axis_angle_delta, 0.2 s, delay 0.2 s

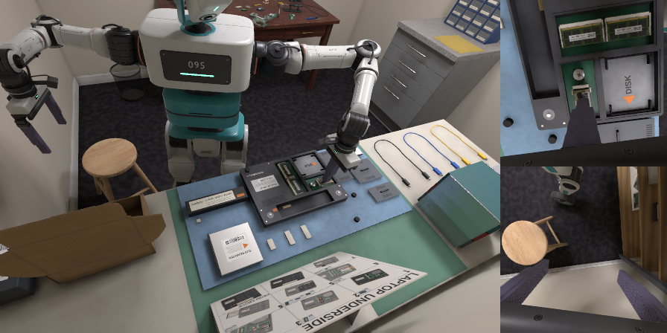R 230 -481 977, 0 0 -100, 100 9 1, 128. L 300 470 910, 0 1 -100, -93 -38 0, 0. Base. Camera 851 117 1631, -63 8 -77, 0 100 9

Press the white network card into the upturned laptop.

right position: 0.0 0.0 0.0
left position: 0.1 -0.4 -0.3; rotation: -0.92 -0.24 -0.31 0.5
